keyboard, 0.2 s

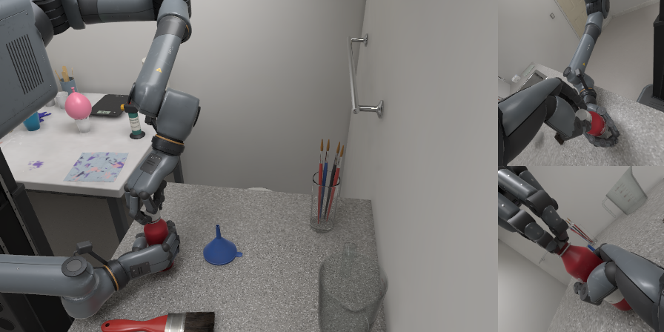R -212 635 672, 15 4 99, 99 0 -15, 1, tips 17 35 120, 25 58 122, 6 48 120, -13 52 119. L -222 548 632, -1 100 1, 59 -1 81, 21, tips 18 -26 123, 25 -62 124, 6 -64 124, -14 -43 56. Camera 711, -2 57 82, 100 3 0

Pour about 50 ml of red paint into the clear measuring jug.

R> x1 L> s1 q14 x15
